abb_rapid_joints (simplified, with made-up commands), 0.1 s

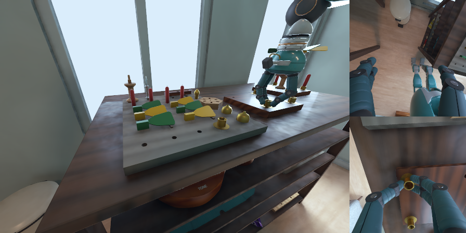R joints 103 130 -104 120 97 -64 22, 301 -530 52, 3 -1 -100, 97 -23 3, 11, tips 0 -15 145, 12 13 147, -12 14 146. L joints 114 74 -53 98 -72 115 -33, 472 243 299, 0 0 -100, 0 -100 0, 126, tips 0 75 145, 12 -74 147, -12 -74 147. Torso joints 409. Base. Head -35 25. Camera 175 -53 170, 74 -52 -42, -57 -82 0
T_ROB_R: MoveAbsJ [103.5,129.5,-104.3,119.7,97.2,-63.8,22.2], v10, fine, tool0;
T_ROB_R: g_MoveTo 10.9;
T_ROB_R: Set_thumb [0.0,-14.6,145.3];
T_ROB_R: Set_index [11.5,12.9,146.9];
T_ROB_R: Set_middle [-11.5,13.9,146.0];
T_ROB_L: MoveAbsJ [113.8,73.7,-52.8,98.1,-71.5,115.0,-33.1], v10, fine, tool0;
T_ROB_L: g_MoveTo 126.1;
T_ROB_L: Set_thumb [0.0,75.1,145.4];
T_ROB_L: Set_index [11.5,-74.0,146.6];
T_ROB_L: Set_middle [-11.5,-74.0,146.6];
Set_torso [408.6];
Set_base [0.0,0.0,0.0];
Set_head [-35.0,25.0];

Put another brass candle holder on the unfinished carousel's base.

T_ROB_R: MoveAbsJ [103.3,129.3,-104.6,119.6,97.0,-63.3,22.3], v20, fine, tool0;
T_ROB_R: g_MoveTo 0.0;
T_ROB_R: Set_thumb [0.0,-12.6,143.8];
T_ROB_R: Set_index [11.5,10.4,145.9];
T_ROB_R: Set_middle [-11.5,11.9,145.5];
Set_base [-0.1,-0.1,0.0];
Set_head [-34.9,25.0];
